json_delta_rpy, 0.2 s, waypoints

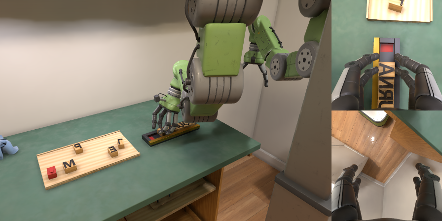R 433 -405 170, 0 1 -100, 82 57 0, 126, tips 18 -74 147, 18 74 147, -18 74 147, -18 -74 147. L 468 89 43, 0 43 -90, 100 0 0, 32, tips 18 24 147, 18 -24 147, -18 -25 147, -18 25 147. Base. Camera -263 550 552, 75 -50 -44, -55 -83 0

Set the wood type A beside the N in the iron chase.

{"right": {"position": {"x": 0.2, "y": 0.0, "z": -0.2}, "rotation": {"roll": -0.1, "pitch": 0.0, "yaw": 0.0}}, "left": {"position": {"x": -0.1, "y": 0.1, "z": -0.4}, "grip": 0.41, "thumb": {"thumb_x": 0.0, "thumb_y": 9.2, "thumb_z": 0.0}, "index": {"index_x": 0.0, "index_y": -9.7, "index_z": 0.0}, "middle": {"middle_x": 0.0, "middle_y": 3.0, "middle_z": -3.1}, "ring": {"ring_x": 0.0, "ring_y": -3.7, "ring_z": -3.1}}, "base": {"forward": -0.3, "left": -0.2, "turn_left": 0.0}}
